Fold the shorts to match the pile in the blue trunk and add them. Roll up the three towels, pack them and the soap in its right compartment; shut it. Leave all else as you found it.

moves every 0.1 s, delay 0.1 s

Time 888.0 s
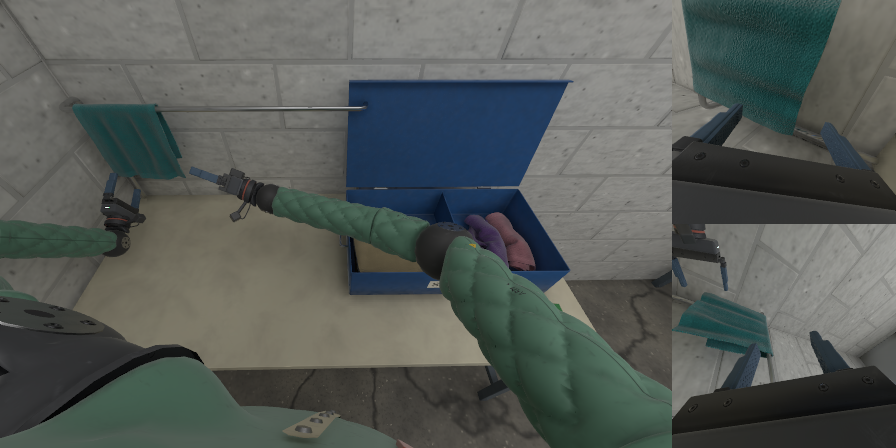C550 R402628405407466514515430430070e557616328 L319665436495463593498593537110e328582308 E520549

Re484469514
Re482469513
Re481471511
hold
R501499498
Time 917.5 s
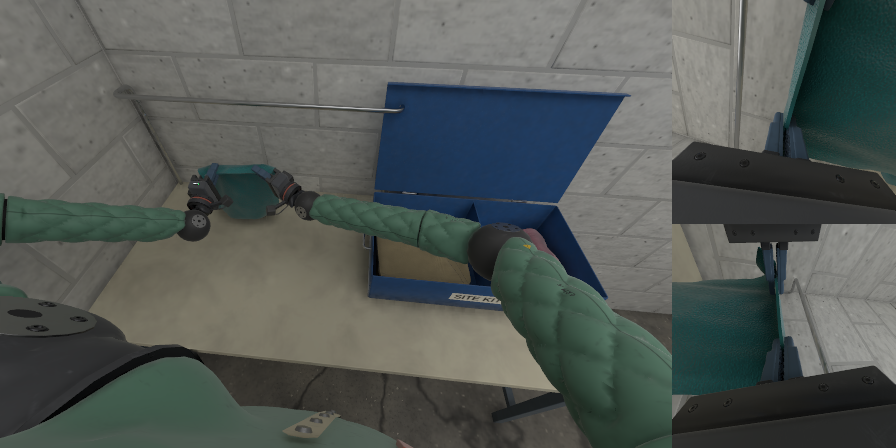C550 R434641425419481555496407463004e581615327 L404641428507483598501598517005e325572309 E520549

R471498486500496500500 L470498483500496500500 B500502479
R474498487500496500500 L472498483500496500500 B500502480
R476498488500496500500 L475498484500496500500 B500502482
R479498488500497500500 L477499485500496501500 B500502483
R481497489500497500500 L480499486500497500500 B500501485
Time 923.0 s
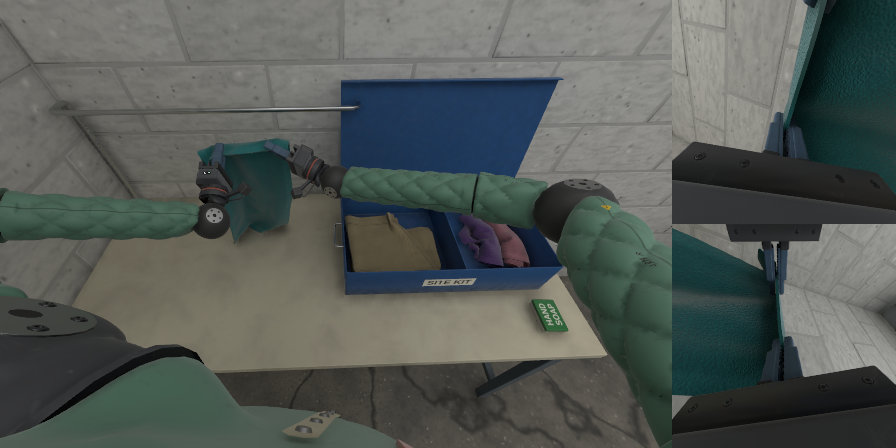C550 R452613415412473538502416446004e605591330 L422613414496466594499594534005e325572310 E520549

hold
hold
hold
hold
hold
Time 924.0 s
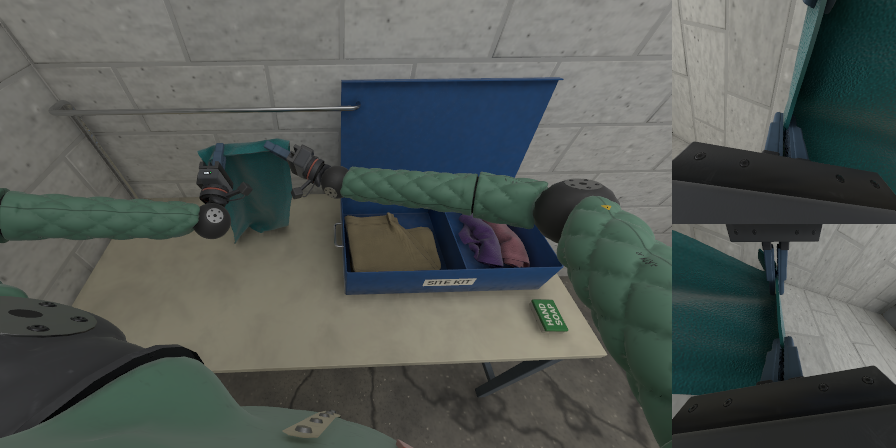C550 R452613415412473538502416446004e605591330 L422613414496466594499594534005e325572310 E520549

hold
hold
hold
hold
hold
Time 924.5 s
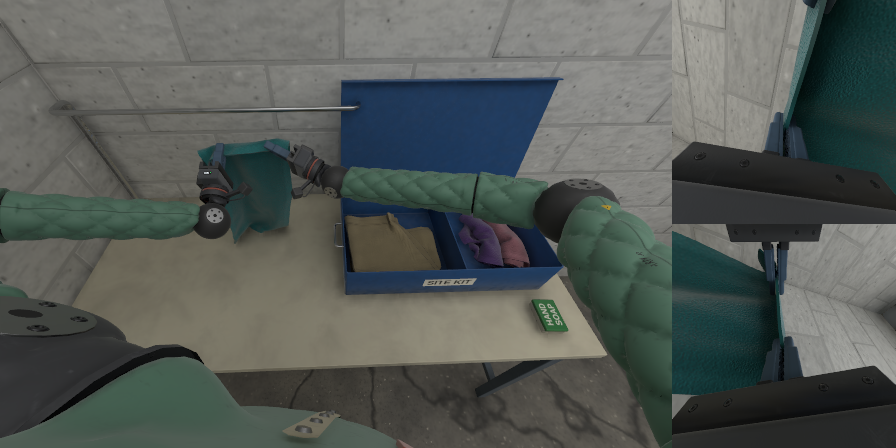C550 R452613415412473538502416446004e605591330 L422613414496466594499594534005e325572310 E520549

hold
hold
hold
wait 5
R502492504501500500500 L501492504
R503486510502500500500 L501485510
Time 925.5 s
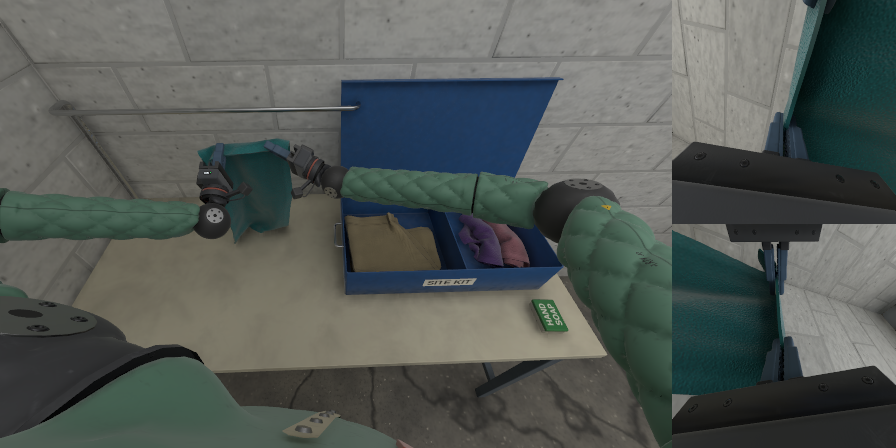C550 R452613415412473538502416446004e605591330 L422613414496466594499594534005e325572310 E520549

R503481513503500500500 L501481513501500501500
R503482513503500500500 L501483513502500501500
R502482513503500501500 L501482513502500500500
R503482513503501501500 L502481513
R503482512503501500500 L502482512502500500500
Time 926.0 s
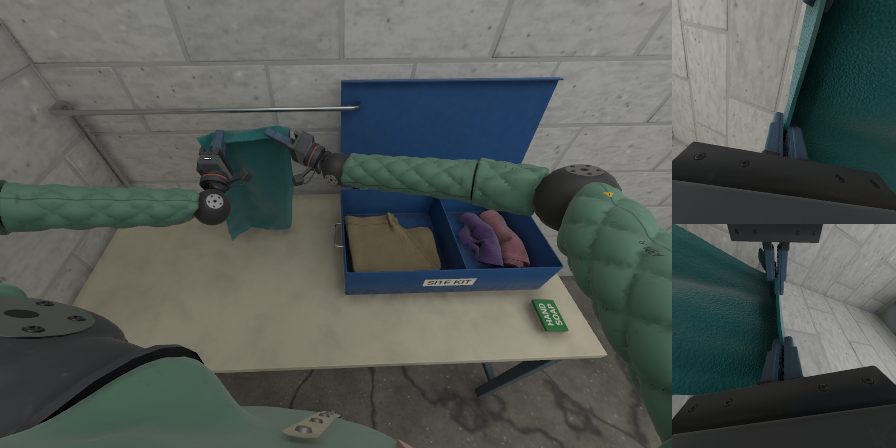C550 R453605422412471537503418442004e602585333 L422606421496464593498593536005e326572311 E520549

R503483511e487483508 L502483511
R503488507502500500500e487487507 L501488506
hold
hold
hold
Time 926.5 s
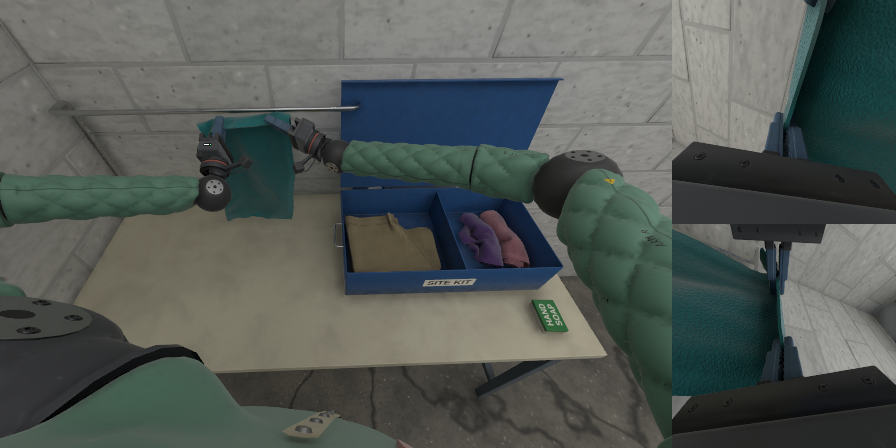C550 R453600427412470536502420440004e601580334 L423600426496463593499593537005e326571312 E520549

hold
L501498499
hold
hold
hold
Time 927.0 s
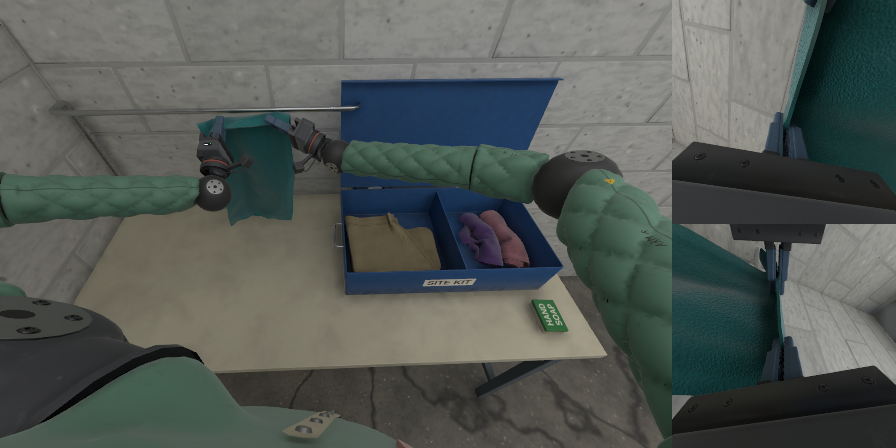C550 R453600427412470536502420440004e601580335 L423600426496463593499593537005e326571312 E520549

hold
hold
hold
hold
hold
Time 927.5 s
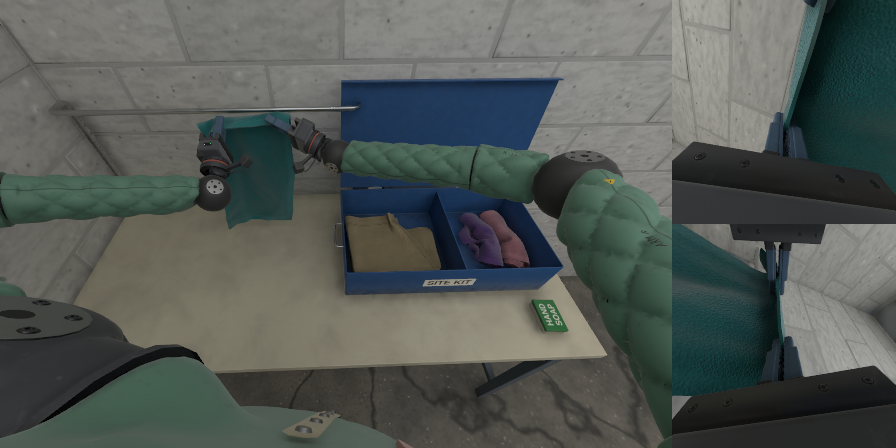C550 R453600427412470536502420440004e601580335 L423600426496463593499593537005e326571312 E520549

hold
hold
hold
hold
hold
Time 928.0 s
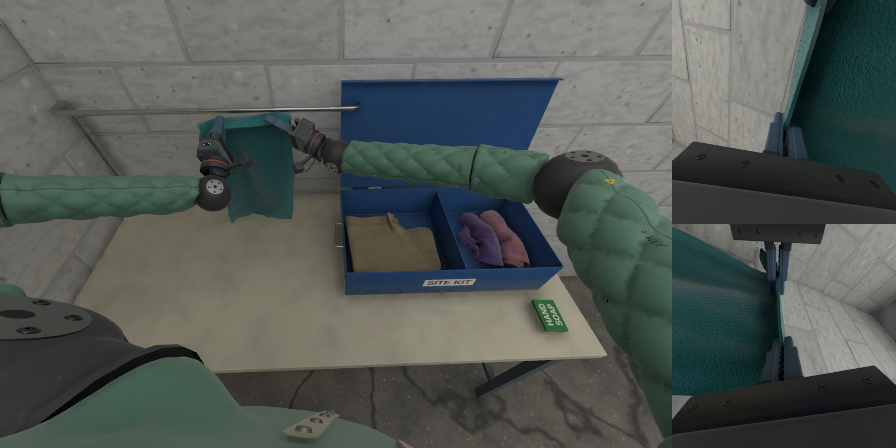C550 R453600427412470536502420440004e601580335 L423600426496463593499593537005e326571312 E520549

hold
hold
hold
hold
hold
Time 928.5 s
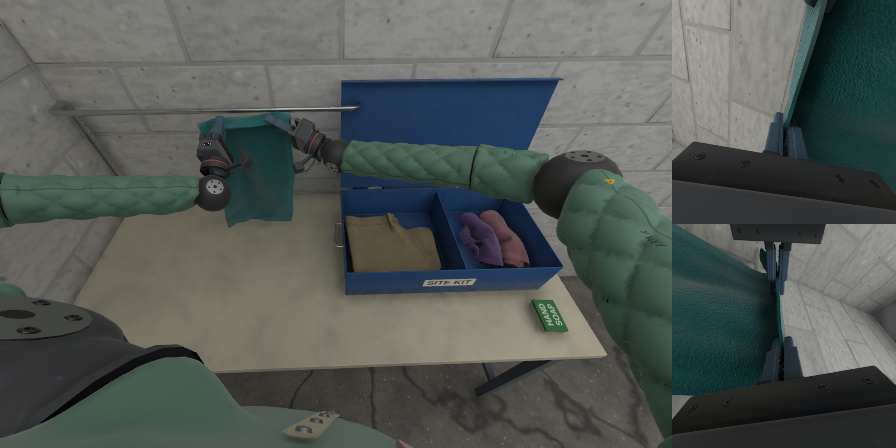C550 R453600427412470536502420440004e601580334 L423600426496463593499593537005e326571312 E520549

hold
hold
hold
hold
hold
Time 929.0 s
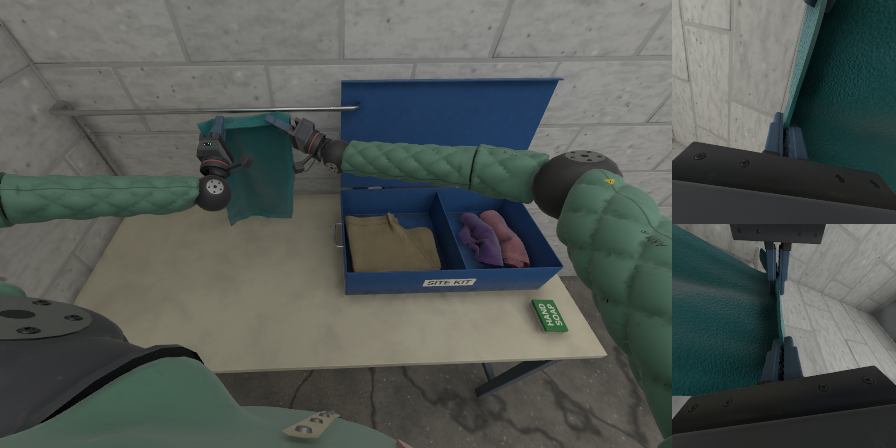C550 R453600427412470536502420440004e601580334 L423600426496463593499593537005e326571312 E520549

hold
hold
hold
hold
hold
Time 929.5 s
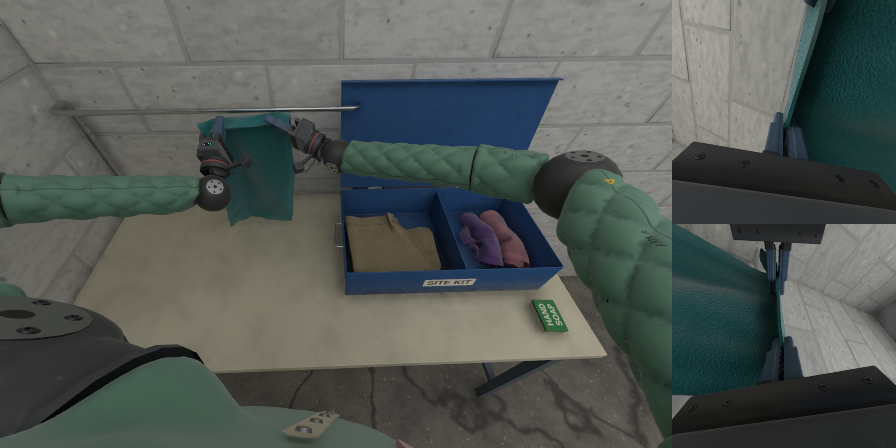C550 R453600427412470536502420440004e601580334 L423600426496463593499593537005e326571312 E520549

hold
hold
hold
hold
hold
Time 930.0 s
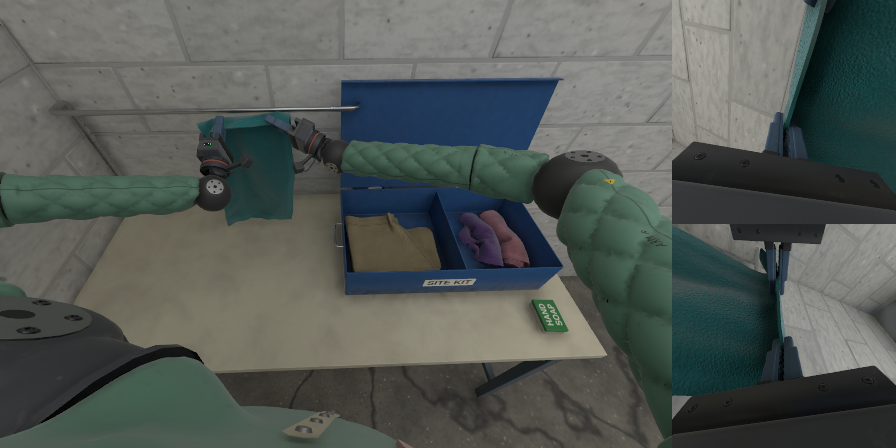C550 R453600427412470536502420440004e601580334 L423600426496463593499593537005e326571312 E520549

hold
hold
hold
hold
hold
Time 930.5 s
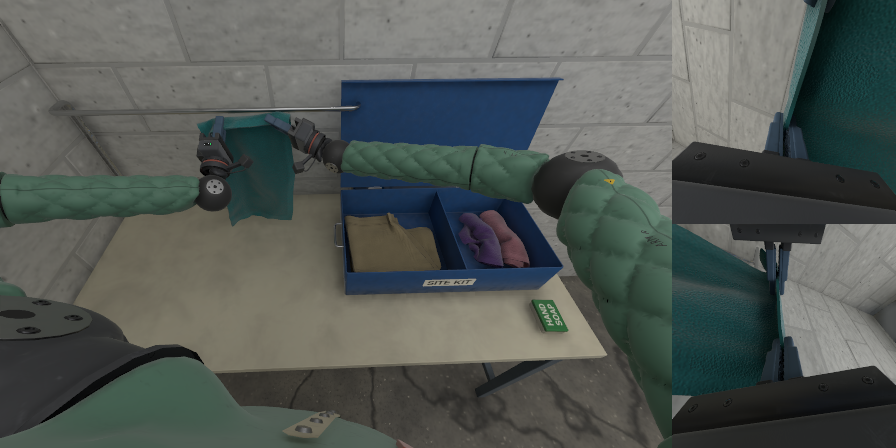C550 R453600427412470536502420440004e601580334 L423600426496463593499593537005e326571312 E520549

hold
hold
hold
hold
hold
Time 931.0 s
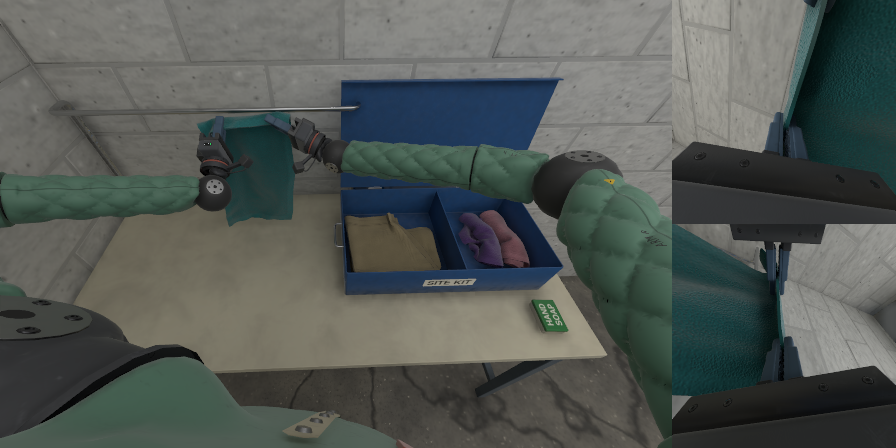C550 R453600427412470536502420440004e601580334 L423600426496463593499593537005e326571312 E520549

hold
hold
hold
hold
hold
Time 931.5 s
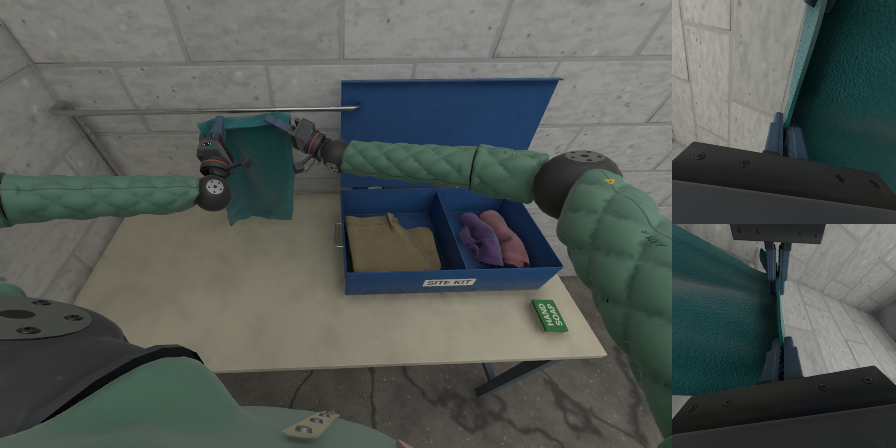C550 R453600427412470536502420440004e601580334 L423600426496463593499593537005e326571312 E520549

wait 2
R502507493498500500500 L501508493
R502517488497500500500 L501517487500500500500
R502522484497500500500 L501522483499500500500
R502522482497500500500 L501522482
R503522479496500500500e501516495 L501521480499500500500
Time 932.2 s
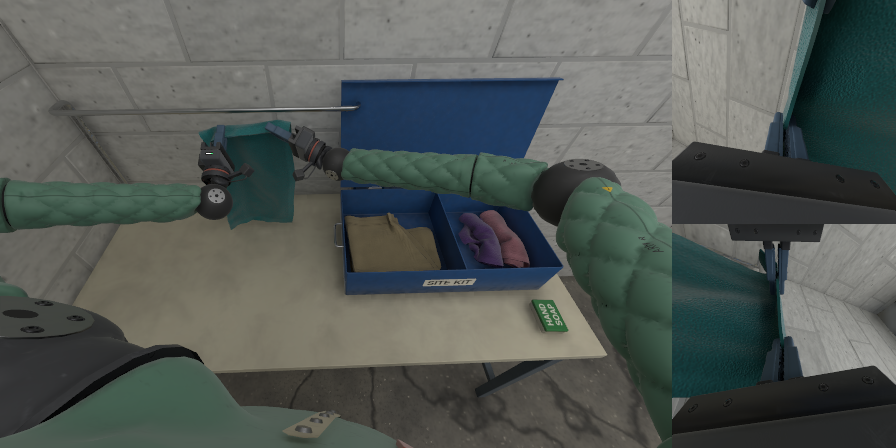C550 R453606423412471537502418442004e602584333 L423606422496464593499593536005e326573311 E520549

R503521477496500500500e501517495 L501521477499500500500
R503520474496500500500e503517494 L501520475499500500500
R503520473496500500500e504518493 L502520473499500500500
R503520472496501500500e504519492 L502520472498500500500
R502519472496500500500e504519491 L501519472
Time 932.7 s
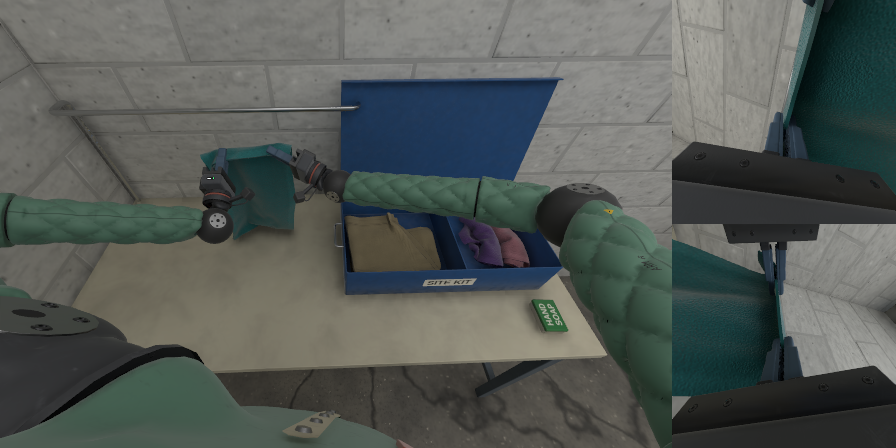C550 R454617413412474539502414448004e607594328 L423617411496466594499594534005e326575310 E520549

R502520471496500500500e504520490 L501519472499500500500
R503520472496500500500e504519490 L502520471498500500500
R503520471496500500500e504519490 L502520471
R503519471496500500500e504519490 L501519472499500500500
R503520472496500500500 L501520472498500500500
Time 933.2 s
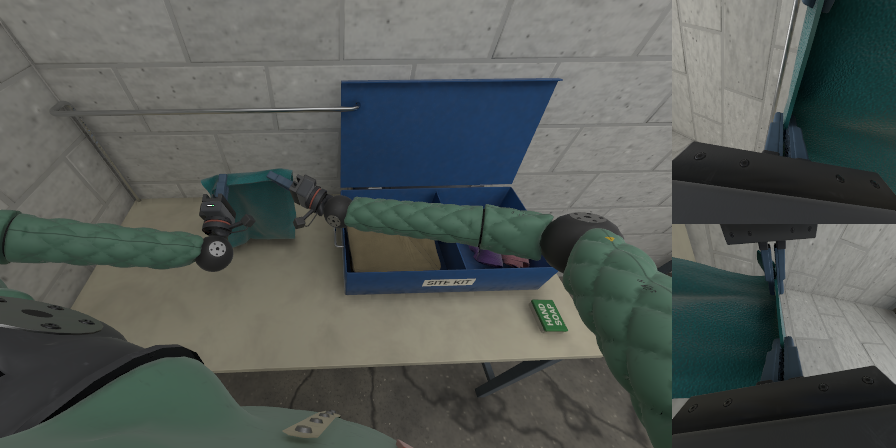C550 R454628399412477541502411454004e612605322 L424628398496469595499595531005e326578309 E520549

R502519472496500500500 L502520471e502508501
R503519472496500500500 L502520471498500500500
R503519472496500500500 L502519473498500500500
R503520471496500500500 L502521472498500500500
R502519472496500500500 L501520472498500500500
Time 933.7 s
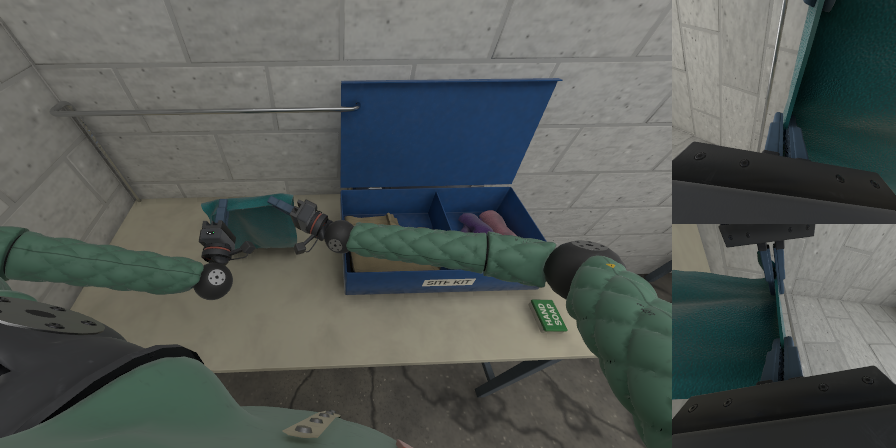C550 R455638386412480542502408461004e616616314 L424638385496473596499596527005e326581308 E520549

R502519474496500500500e502515490 L501519474498500500500
R502519475496500500500e502513490 L501520474497500500500
R502519475496500500500e501514489 L502520474497500500500
R503518475496500500500e501514488 L502519475497500500500
R503519475496500500500e501515488 L501520476497500500500
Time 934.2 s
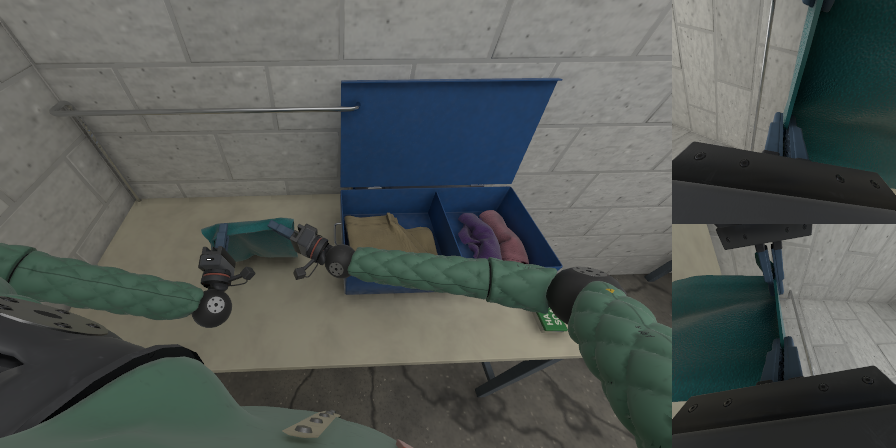C550 R455649373412484544502405467004e618626307 L425649372496477597499597523005e327587307 E520549

R503519476496500500500e501514488 L501520476497500500500
R502519476495500500500e500513489 L501519475497500500500
R502519476495500500500e501512489 L501519475497500500500
R502519476496500500500e501513488 L501520476497501500500
R503519476496500500500e501512488 L502520476497501500500
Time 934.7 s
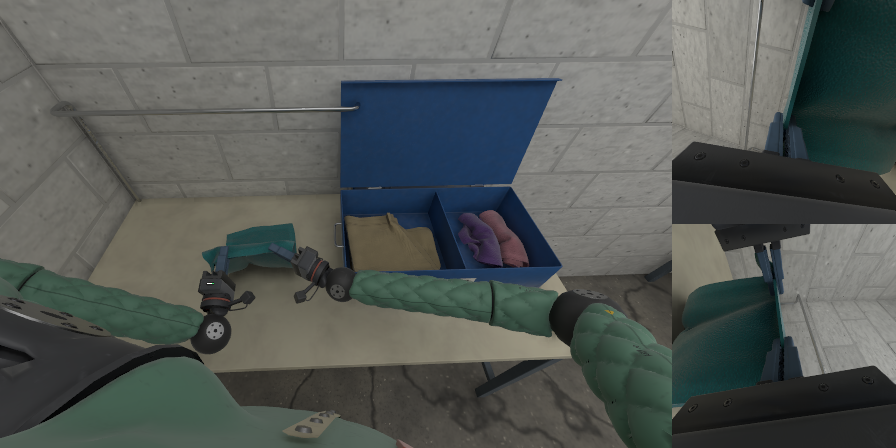C550 R455659362411487545501403475004e620634299 L425659361496482598499598518005e328593305 E520549

R503519476496500500500e501512488 L502519476497500500500
R502518476496500500500e501511488 L501519475497500500500
R502518475496500499500e500511488 L501519475497500499500
R502519475496501499500e501511487 L502520474497500499500
R503520474495501500500 L502520473497500500500
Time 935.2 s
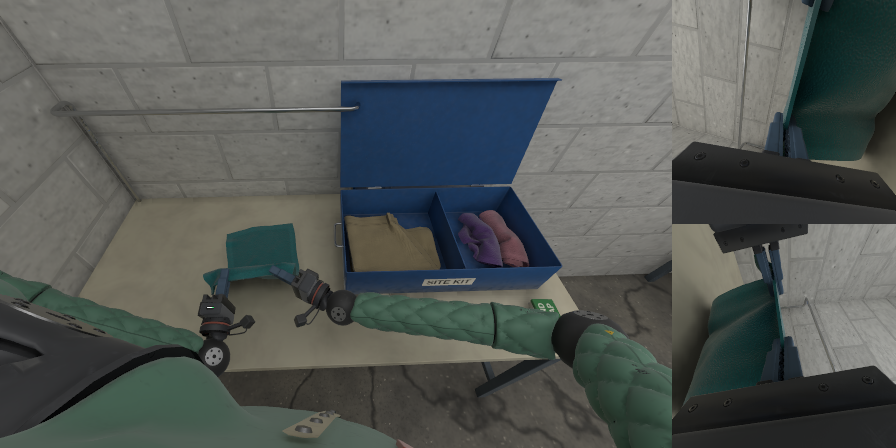C550 R456669350411491545501402482004e621641292 L425669350496486599500599514005e329600303 E520549

R503519473495500500500 L501519474497500500500
R502518473495500500500 L501519473496500500500
R502518473496500500500 L501519473496500500500
R502519473496500500500 L502520471496500500500
R503519473496500500500e501508488 L502519472496500500500
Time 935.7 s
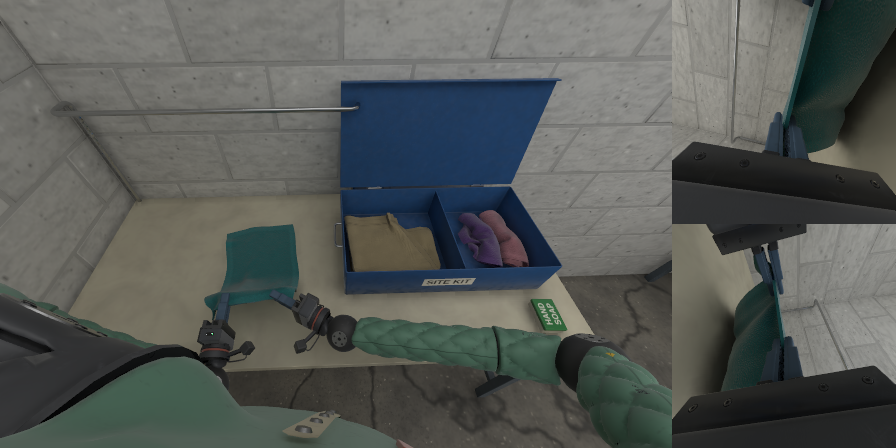C550 R456679338411495546500401490004e622648283 L426679337496492600500600508005e331607299 E520549

R503519473495500500500e501508488 L501519472496500500500
R503519472495500500500e501509487 L501520472496500500500e505514495
R502519473495500500500e500509486 L502519472496500500500e504514492
R502519472495500500500e500509486 L502519472496500500500e502514483
R502519471496500500500e500509486 L501520471496500500500e501514480
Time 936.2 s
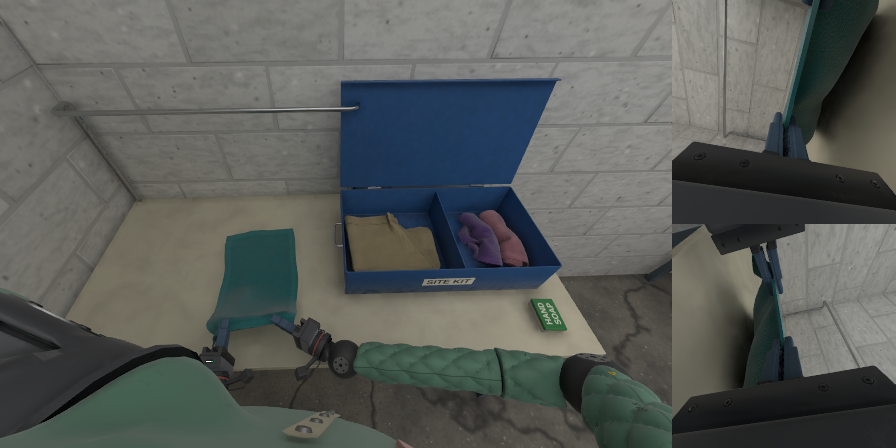C549 R457690325411499546500400498004e623653275 L427689324496498600500600502005e333615296 E520549

R502518473496500499500e500508487 L501519473496500500500e501513480
R502511483 L501511482e500507487
hold
hold
hold
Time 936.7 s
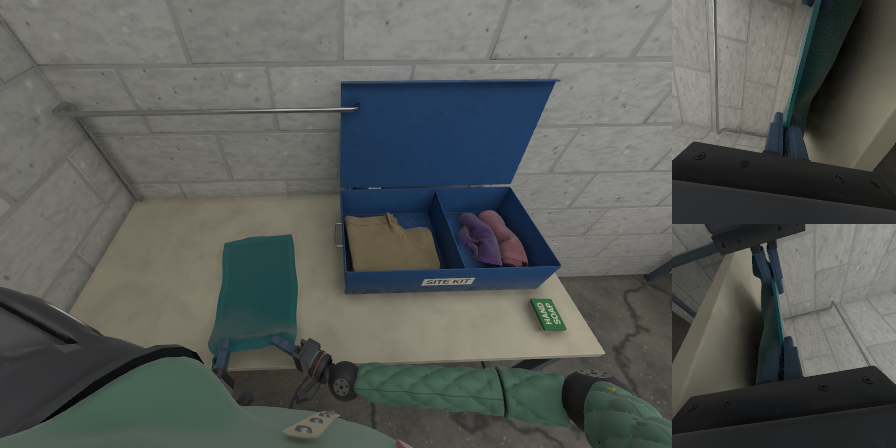C549 R457697316411502546500400503004e623656271 L427697314496503600500600497005e333620288 E520549

hold
hold
R505499498499500500500 L504507498497500500500
R508499498 L507514498495500500500
R510499499498500500500 L509519498493500499500
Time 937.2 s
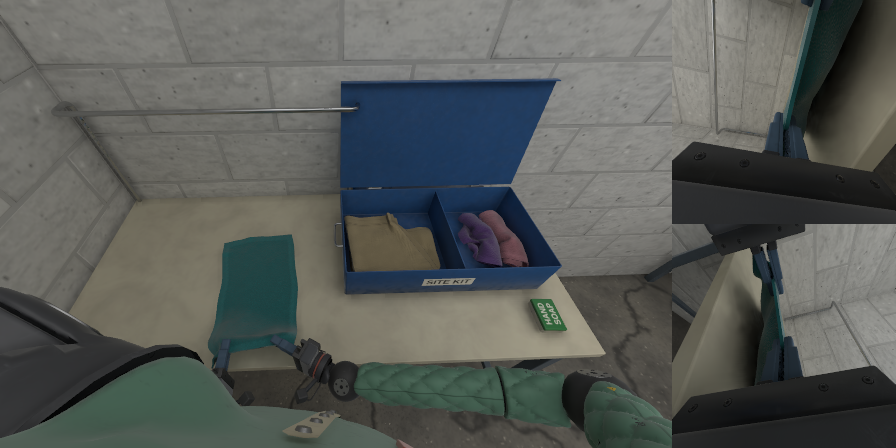C549 R458697315411502546500400504004e624656270 L427698314496504600500600496005e334621288 E520549

R510498500 L509518499493500499500
R510498500498501501500 L509519499493500500500
R509498499 L507518499493500500500
R507498499499500500500 L504511498
R505498500
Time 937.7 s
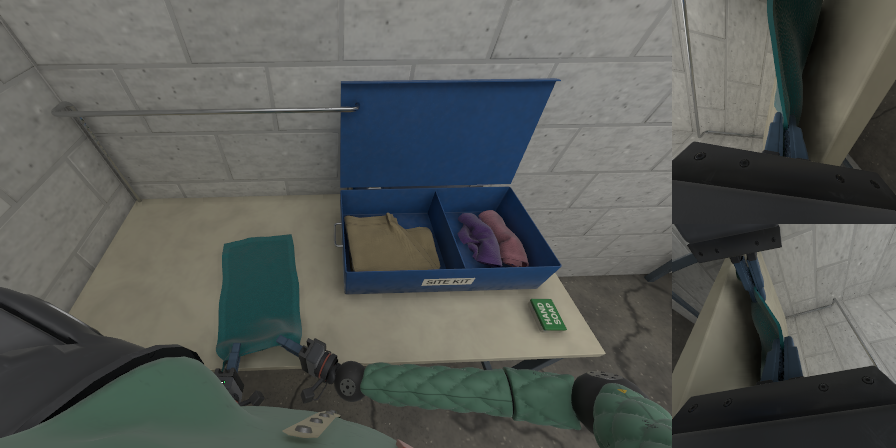C549 R461697315412503546500400507004e627654269 L432707315496515599501599485005e336626287 E520549

hold
L499501498
R503498500500501500510 L499501498499501500510
R504497499500501501508 L499500497499501501505
R504497499500500501519 L499500497500500501509
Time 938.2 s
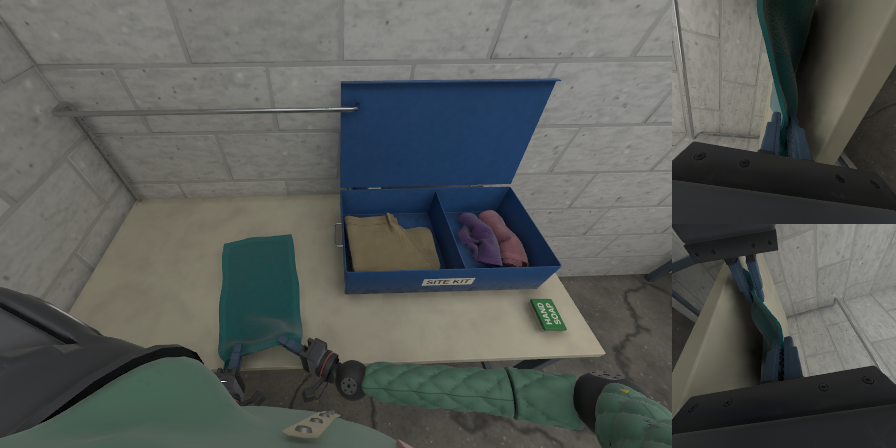C549 R462697316411504546499400507008e627654269 L432709315496517598501598483015e336626287 E520549

R501497499
R500497498 L502499498
R504498490 L502498490
R509498483e508499493 L501497480e501503497
R511498479e510499491 L501497474
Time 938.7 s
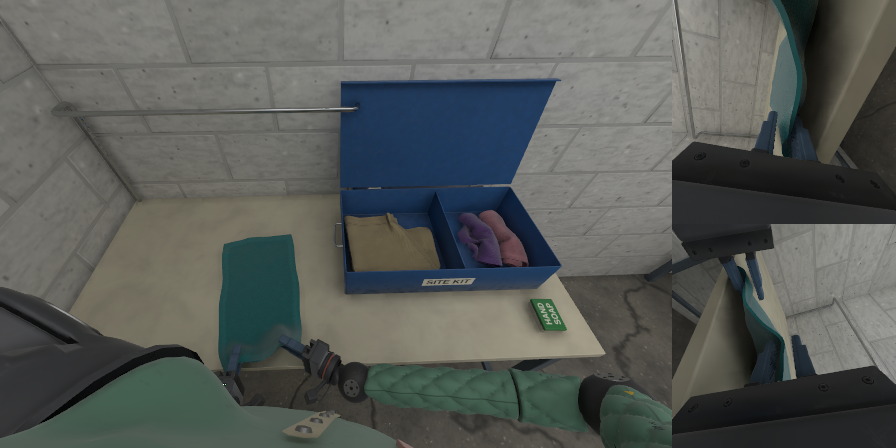C549 R464697313411504546500400507023e629654268 L432709312496517598500598483020e336626286 E520549

R512497479e510498490 L502497474
R511498480e510498489 L502497475
R510497481e509498490 L501497477e499503487
R507499487e506499495 L501498485e498502489
Re501500500 Le498500495
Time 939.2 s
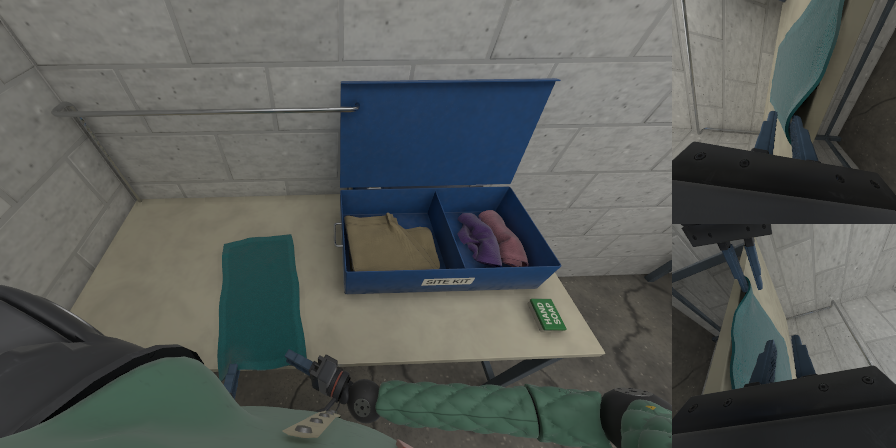C549 R469696304411503546500400507023e634653262 L432708300496517598500598483020e336629282 E520549

hold
hold
hold
hold
R500499499
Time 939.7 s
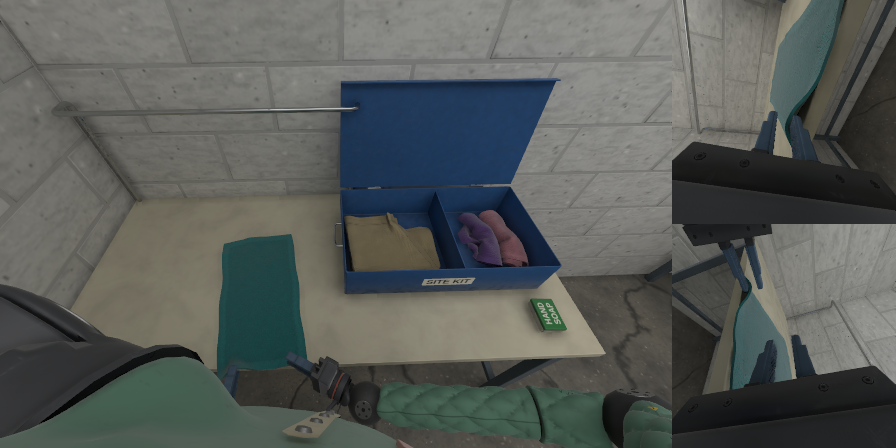C549 R469696304411503546500400507023e635653261 L432708300496517598500598483020e336629280 E520549

R500500499
L500499499
hold
hold
Re499499504
Re498492516
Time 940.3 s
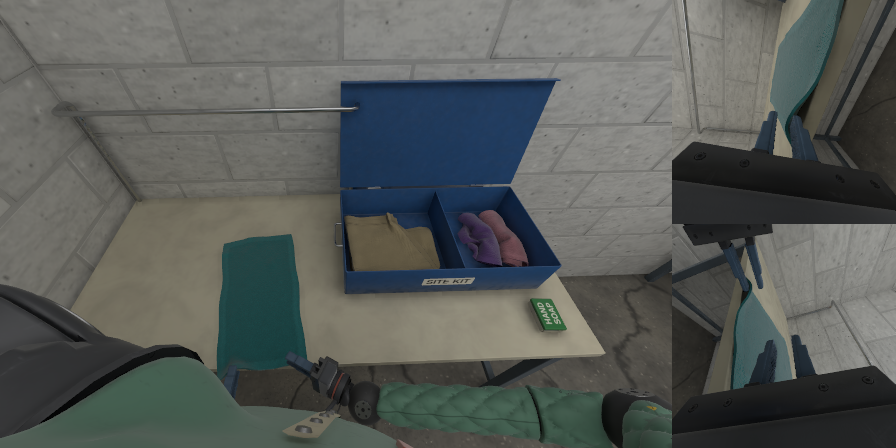C549 R469696304411503546500400507023e635653262 L432708300496517598500598483020e336629280 E520549

Re497485530
Re495481539
Re493480540
Re491479541
Re489478540
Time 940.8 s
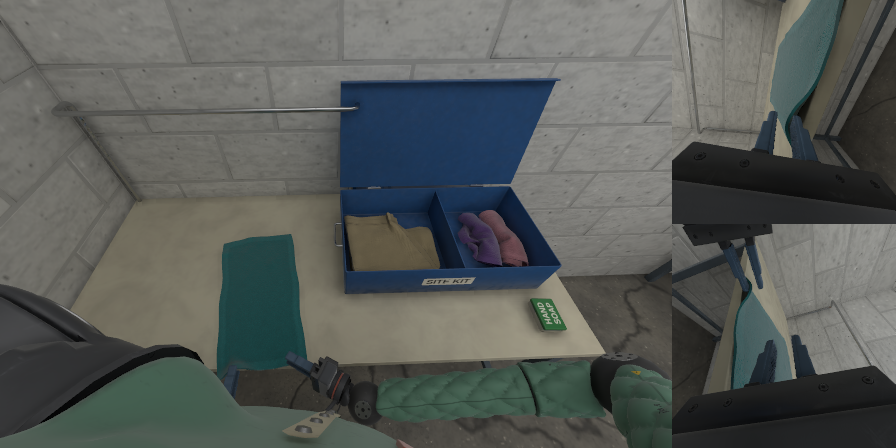C549 R469696304411503546500400507023e633646275 L432708300496517598500598483020e336629280 E520549

Re487478539
Re484476540
Re482476540
Re480477538
Re478476537
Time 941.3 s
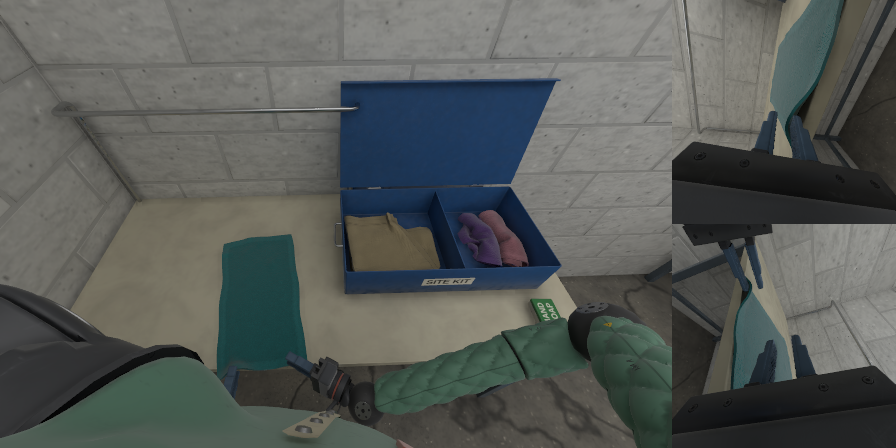C549 R469696304411503546500400507023e627635295 L432708299496517598500598483020e336629280 E520549

Re482482528
hold
hold
hold
hold
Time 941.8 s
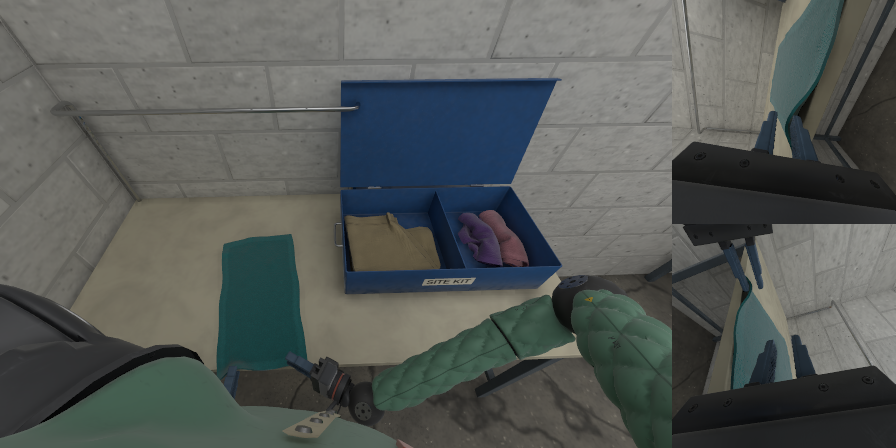C549 R469696303411503546500400507023e621628305 L432707299496517598500598483020e337629279 E520549

hold
hold
R501496499499497500500e506497498 L500499490e498500490
R503492499497493501500e514495494 L500498480500501499500e496500481
R504491499495491501500e518494492 L500496476500502498500e495498482
R504492498494491502503e516495492 L499493480500502497500e494495492
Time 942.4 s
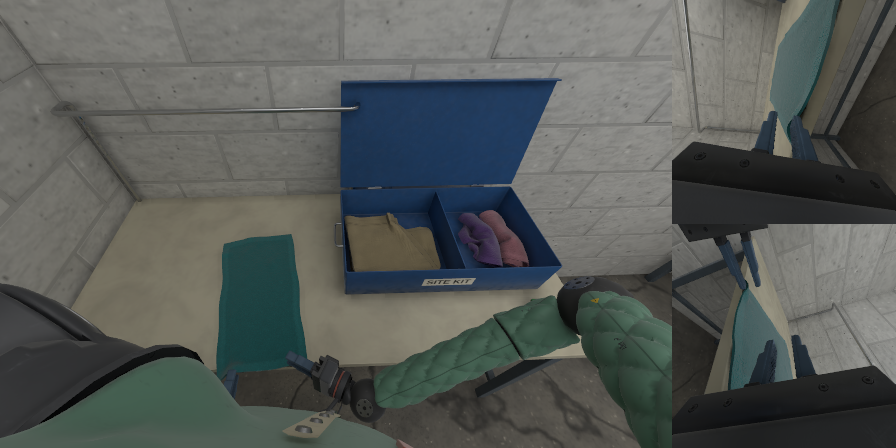C550 R469695303409504542500400509023e623627303 L432708295497518598501598482020e336629275 E520549

R503494499493491502500e513496494 L498487488500504496500
R501496500492491501505e510496495 L497483496499506494503
R500498500492492501500e507496497 L497480501499507493500
R500498500491493501500e504496499 L498481501498507493500
R500499500490493501500e503495502 L499481500498508493500
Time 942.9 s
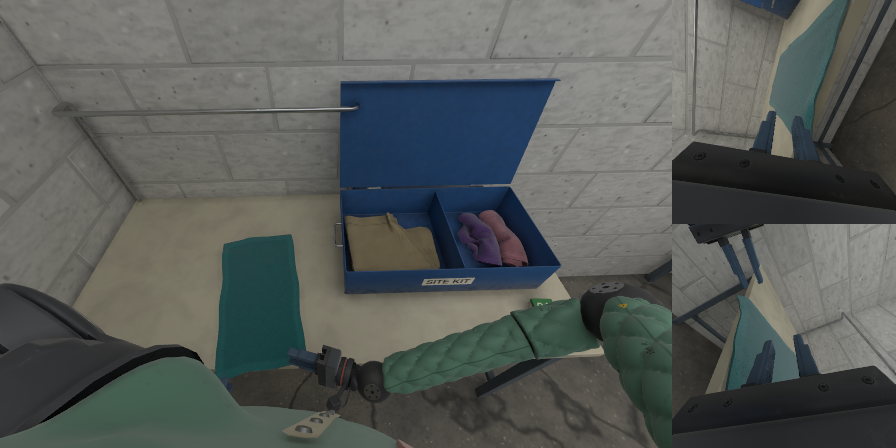C549 R470693304404506527500402522028e630625300 L431702291506519598508598481023e331622276 E520549

R500498500490493500504e501494505 L498483501498509492504
R500498500491493500500e499493507 L498488502497510491500
R499498500490494500500e496490511 L498492502496510490500
R499499501490495499500 L499494503495510490500
R499499501490495499504e490483520 L499496504494511490505
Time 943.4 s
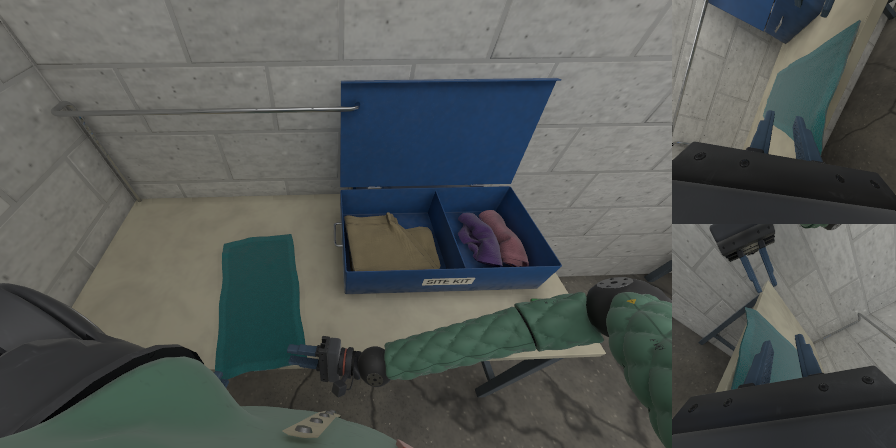C549 R470692304401509514497408539032e631622302 L430695292524522594519594473027e325608282 E520549

R499499502490495499500 L498496505493511490500
R499499501489495498500e489483519 L499497505493510491500
R498498502489496498500 L499497504493510491500
R498498501490497498503e488485517 L499497504492510491504
R498498501490497498500e487484517 L499497505492510492500
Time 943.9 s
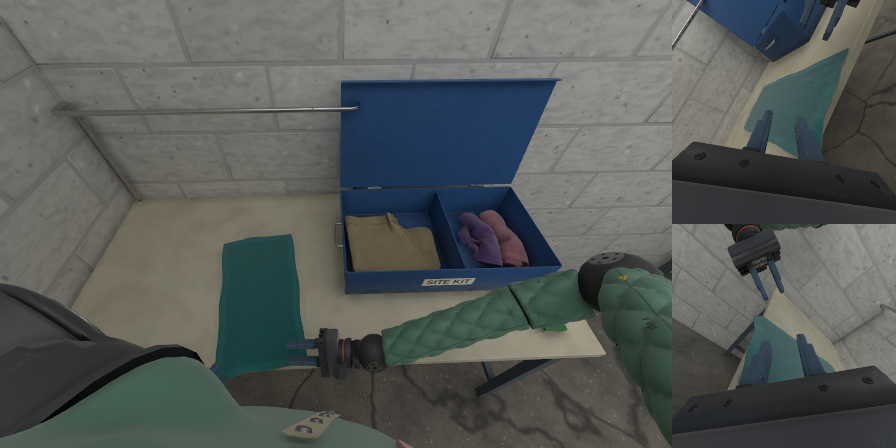C549 R469693306401514504491417555036e627614310 L429693295545527585529586458032e322595288 E520549

R499499502489498497500e489486514 L499497506492509493500
R499499503489498497500 L499498506491509493500
R499499502489499497500e491489512 L499498506491509493503
R498499502489500497500 L500498506491509493500
R498499501489501497500 L500498505491509493500
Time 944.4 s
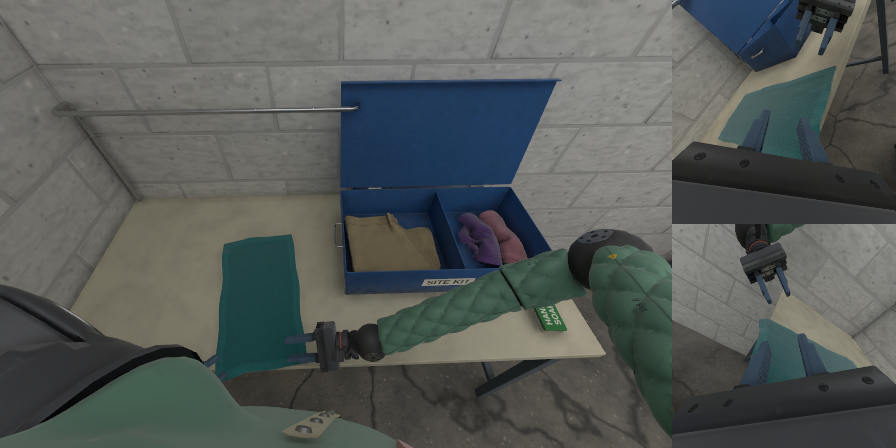C550 R468693307402518497485430570039e623607317 L429693298562531572531574440039e320581294 E520549

R498499502490502496500 L500498505490509494500
R499500503489503496500e497497503 L500499505490509494500
R499502503489503496500e500502499 L500499505490509494500
R499503503490503496500 L501500505490509495500
R499504502490502496500 L501501505490509496500
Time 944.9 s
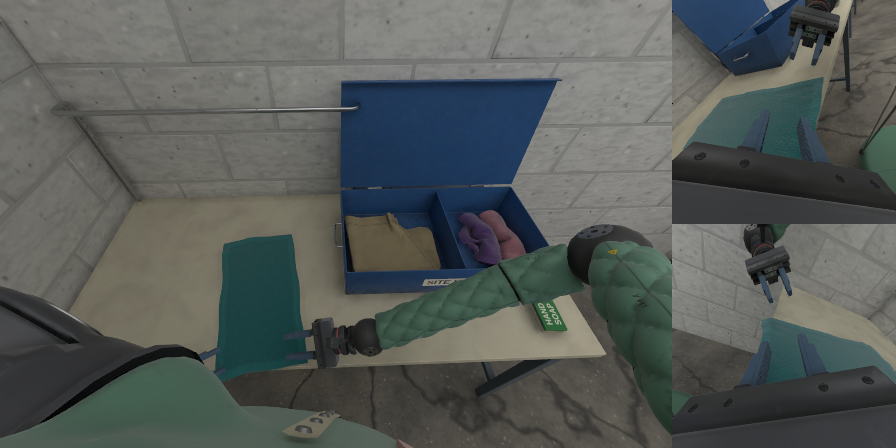C550 R467693309403524496484447583039e622606317 L428693301576534555528558424039e319571297 E520549

R498505502490502497500 L501503505490509496500
R498506503491503497500 L501505505490508496500
R498506503491503496500 L502506505489508496500
R499506502491503496500 L502506504490508497500
R499506502492503496500 L502506504490508498500
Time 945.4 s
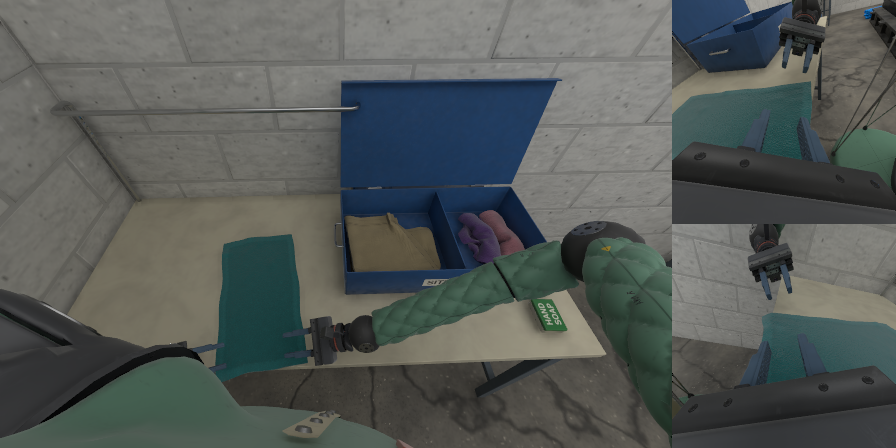C550 R466697311405530496485463592039e619605320 L429695304586537536520541411039e319567298 E520549

R499507502492503497500 L503508504490508498500
R499507502492503497500 L503509505490508499500
R498508503492503496500 L503510504490507499500
R498508502492503496500 L502510504490507499500
R498507502493503497500 L503509503491506499500
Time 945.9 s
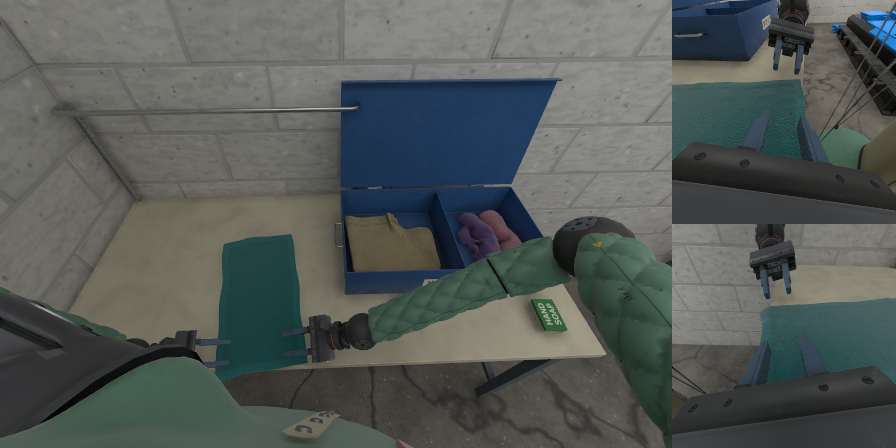C550 R465701313406535496488478597039e616604321 L430700307591539517508523403039e320568299 E520549

R499506501494503497500 L502508503493506500500
R500505501495502497500 L503505502494505500500
L502502501
hold
L500499498e502501505
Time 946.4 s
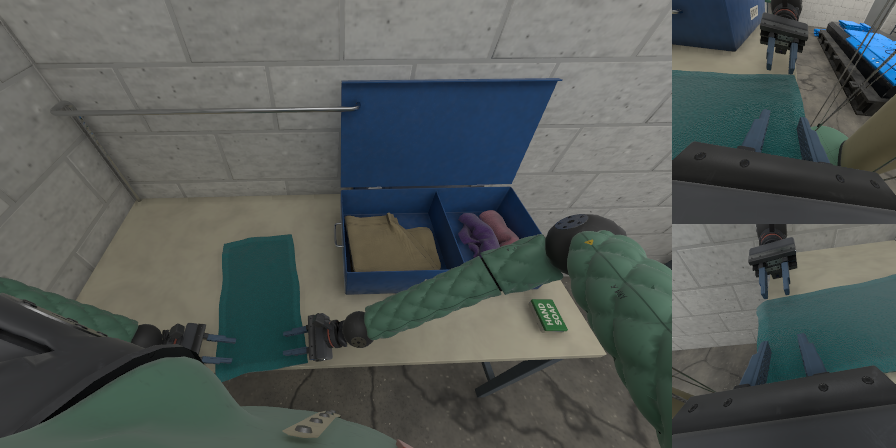C550 R465704314408539496491489599039e613604323 L431704309592539503499511401039e321572300 E520549

Le502502504
hold
hold
hold
R499504498498501500500 L501503498499499500500
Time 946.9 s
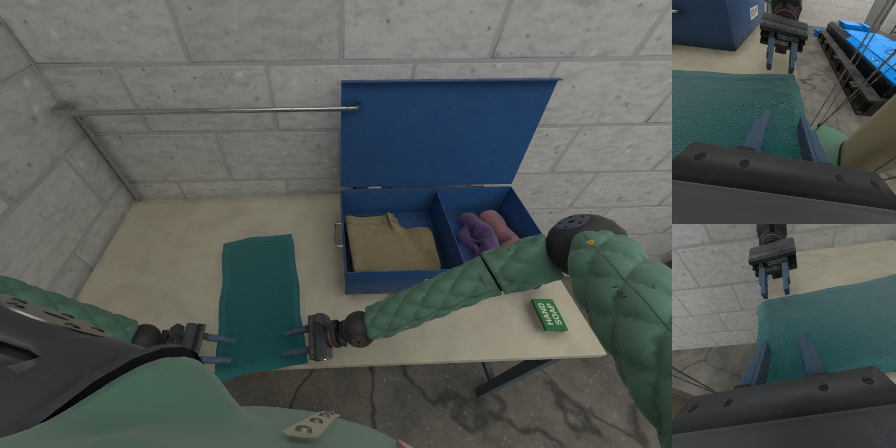C550 R465704314408539496491489599039e614604322 L431704309592539503499511401039e321571301 E520549

R499509497497502500500 L502508498497499500500e505510508
R499511496497502500500 L502512498496498500500e507512512
R499512496496502500500 L503514500496498500500e509513515
R499513496496502500500 L503515498496498500500e510515515
R498515496496502500500 L502515498496498500500e509514514
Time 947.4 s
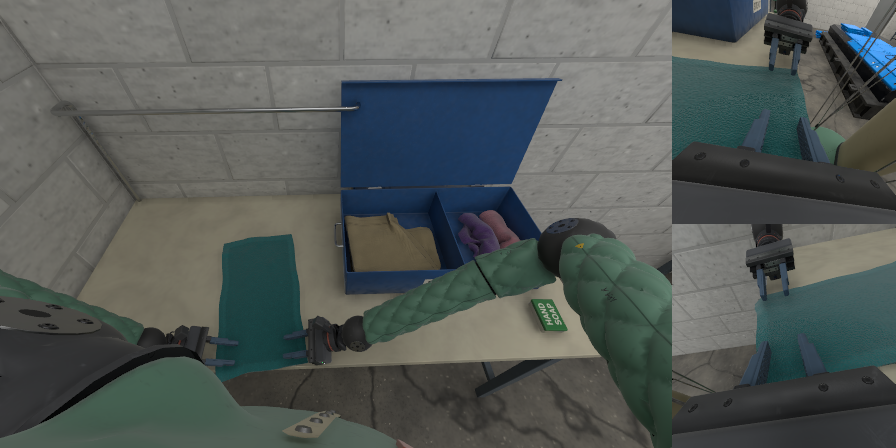C550 R464710313408539496494495600039e611607323 L431710309592539504502506400039e323576304 E520549

R499512496496501500500 L502511498496499500500e507512510
L501505498e504506506
R501501498
hold
R501501498501500499494 L501501498500500501494
